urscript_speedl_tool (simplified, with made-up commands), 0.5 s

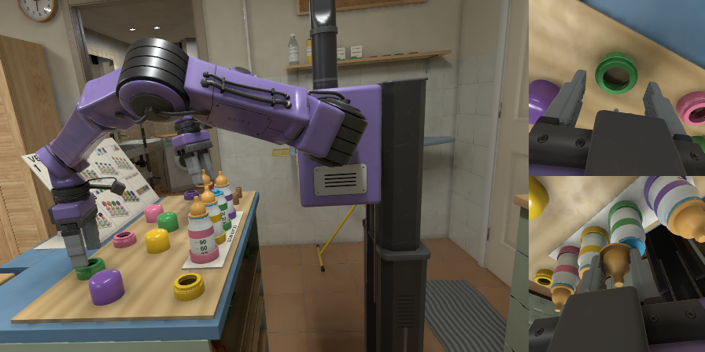R -181 180 794, 20 97 -13, 53 1 85, 32. L -414 283 606, 0 100 0, -20 0 98, 72. Base. Camera 344, -2 23 97, 100 8 0

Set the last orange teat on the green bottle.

right: speedl(in_tool([-0.015, 0.015, 0.019, 0.02, -0.01, 0.02]), a=5)
right: rq_move(255)
left: speedl(in_tool([0.000, 0.000, 0.001, 0.00, 0.00, 0.00]), a=5)
left: rq_move(59)
set_base([0.000, 0.000, 0.000])
